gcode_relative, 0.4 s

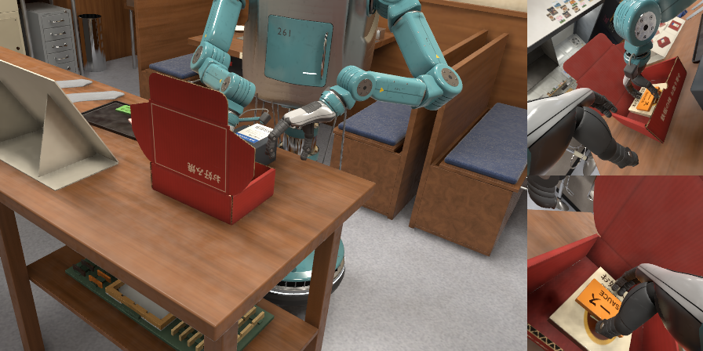R 595 -33 41, 0 1 -100, 98 -20 0, 62, tips 15 8 125, 21 85 125, 4 86 125. L 548 130 132, 20 -18 -96, -71 65 -27, 80, tips 15 1 125, 21 -94 126, 4 -94 125. Base. Camera 1519 432 630, -82 -30 -48, -38 92 6

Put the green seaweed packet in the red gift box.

T1 G91 G1 X-0.3 Y0.1 Z32.5
T2 G91 G1 X0.0 Y0.0 Z0.0 A0.0 B0.0 C0.0 S79.6
